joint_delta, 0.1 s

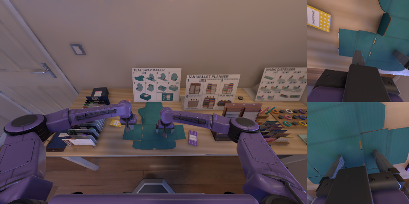R joints 72 29 82 92 -82 -88 92, 470 -79 15, 0 0 -100, 0 -100 0, 94. L joints 84 44 76 104 -73 -83 86, 471 147 74, 1 -6 -100, 0 -100 6, 0. Torso joints 797. Base. Head 0 48. Camera 125 0 712, 67 0 -74, 0 -100 0

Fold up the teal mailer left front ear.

R492494498487492508491501 L487543456607427504581500 B500500500 E500500
